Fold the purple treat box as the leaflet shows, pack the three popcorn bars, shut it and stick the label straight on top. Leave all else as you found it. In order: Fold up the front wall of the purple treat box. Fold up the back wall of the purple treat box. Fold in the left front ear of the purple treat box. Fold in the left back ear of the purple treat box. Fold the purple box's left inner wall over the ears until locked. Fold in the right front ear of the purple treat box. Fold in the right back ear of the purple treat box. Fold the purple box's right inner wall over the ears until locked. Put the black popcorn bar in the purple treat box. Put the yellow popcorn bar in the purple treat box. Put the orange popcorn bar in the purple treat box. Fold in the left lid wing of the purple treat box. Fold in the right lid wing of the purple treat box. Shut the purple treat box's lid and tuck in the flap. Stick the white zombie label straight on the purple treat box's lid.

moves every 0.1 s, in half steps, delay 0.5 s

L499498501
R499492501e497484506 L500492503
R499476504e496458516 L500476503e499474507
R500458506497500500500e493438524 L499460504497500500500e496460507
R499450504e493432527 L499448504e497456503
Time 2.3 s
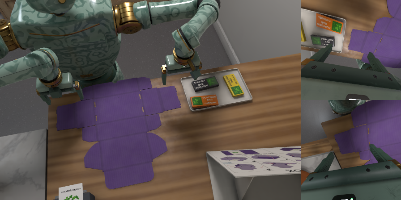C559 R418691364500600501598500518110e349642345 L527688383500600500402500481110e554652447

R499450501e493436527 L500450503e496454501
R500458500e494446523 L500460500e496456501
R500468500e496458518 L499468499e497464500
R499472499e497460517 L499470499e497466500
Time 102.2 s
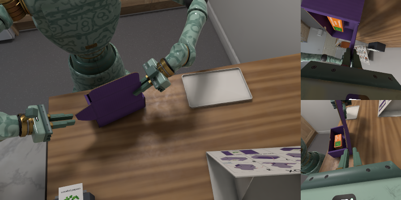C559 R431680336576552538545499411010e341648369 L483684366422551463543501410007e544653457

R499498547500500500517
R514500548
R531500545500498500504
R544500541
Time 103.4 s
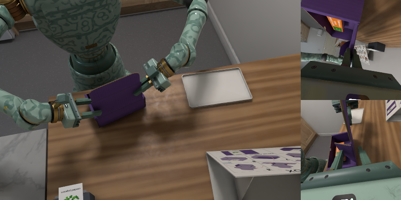C559 R452684352577551540546499411030e348651368 L484684366422551463544501410007e543653457

L497500503501500501531
L496498510500498500500
L497498520500496500540
L506498537500496500535
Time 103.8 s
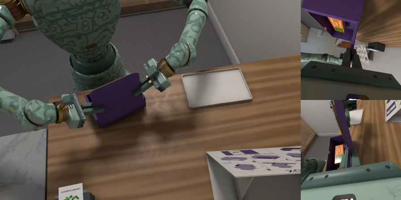C559 R454684352577551540547499411007e351652367 L484684366422551463543500410007e544653457

L516498547500498500515
L535484544
L552468538500500500504
L559460534
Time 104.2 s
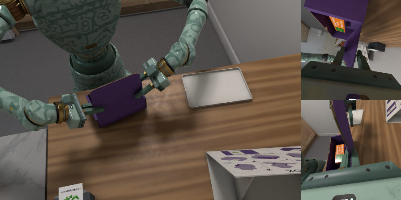C559 R454684352577551540546499411006e351652367 L483684367422551462544500410052e544653458

L561460532500502500504
L562460534e511478537
L559460525500500497466e509474528
L547458481501500482500
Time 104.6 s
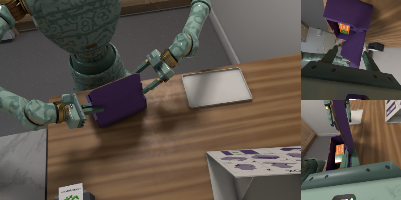C559 R454684352577551539546499411006e351652367 L489682376423550461546500411080e548652467

L528458435504500465460
L501458411504498462474
L476462411501498465483
L442472425497498477500
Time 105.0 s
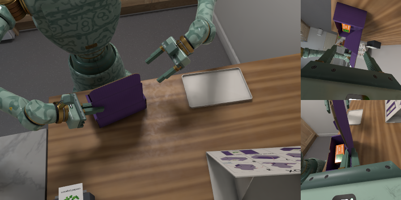C559 R454684352577550539546499411006e351652367 L502673383423551461545500411084e551648476

L412482438493498490497
L398488447490498496500
L397490451492500497500
L405494462e462490453
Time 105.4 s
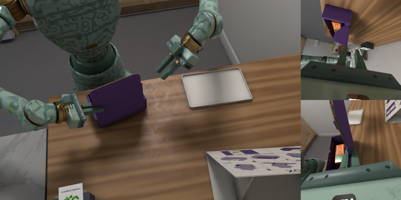C559 R454684351577550539546499411006e351652367 L507664370436567462545492411019e547639465

L419498473e466488463
L448498487
L476498496
hold
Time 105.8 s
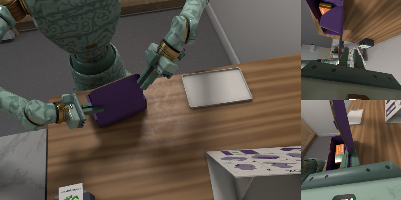C559 R454684352577550539546499411006e351652367 L489660356442570459545485412017e539634450

L497500500
hold
hold
L494490514507502504500
